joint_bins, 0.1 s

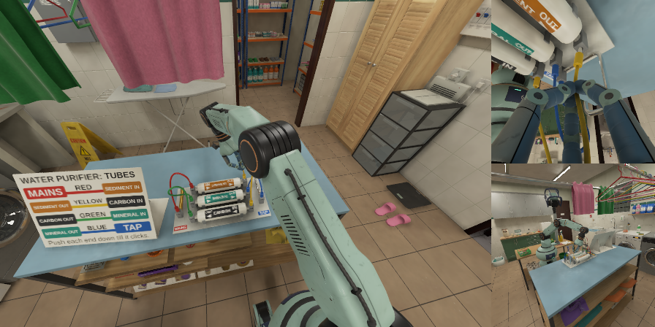R joints -18 49 55 -16 93 92, 544 117 153, -29 -34 -90, 35 -91 23, 0, tips 0 -4 147, 6 5 148, -9 2 148. Torso joints 294. Base. Head -12 46. Camera 50 194 687, 68 -14 -72, -20 -98 0

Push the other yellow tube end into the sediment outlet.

128 129 126 128 128 128 30 128 128 128 128 128 128 128 128 128 128 128 128 128 128 128
